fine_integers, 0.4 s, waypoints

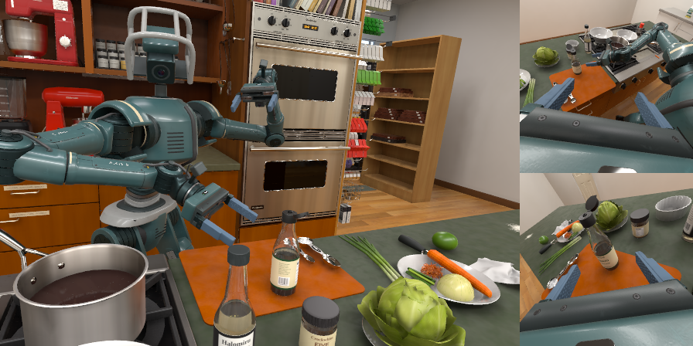R 469 -310 1049, 92 1 -40, -5 -99 -14, 100. L 334 45 1289, 11 -87 -48, -99 -7 -9, 110. Camera 730 -931 1337, -33 91 -24, 93 36 6
46936,-31025,104910,-25482,1806,-16769,10000,33430,4491,128877,16160,-15873,10468,11000

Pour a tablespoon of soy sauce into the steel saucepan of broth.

48080,-28786,104228,-27785,1208,-14930,10000,33430,4496,128878,16152,-15873,10465,11000
